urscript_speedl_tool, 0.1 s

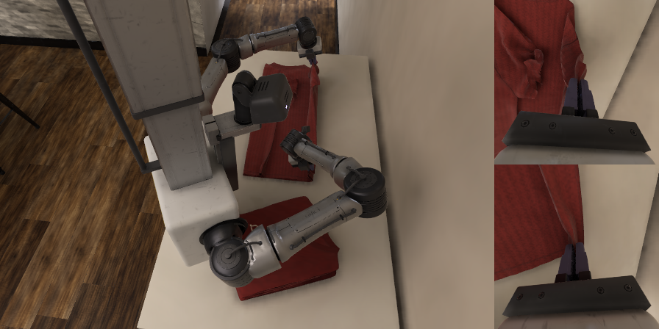R 207 1031 722, 43 90 12, 90 -42 -11, 4. L 261 936 1214, 31 93 17, 95 -29 -12, 4. Base. Camera 1905, -2 82 58, 100 3 0

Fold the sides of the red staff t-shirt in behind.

speedl(in_tool([-0.038, 0.028, 0.007, -0.01, -0.05, 0.10]), a=5) # right
rq_move(253) # right
speedl(in_tool([-0.036, 0.071, 0.015, -0.06, -0.04, 0.10]), a=5) # left
rq_move(240) # left
set_base([0.000, 0.000, 0.10])
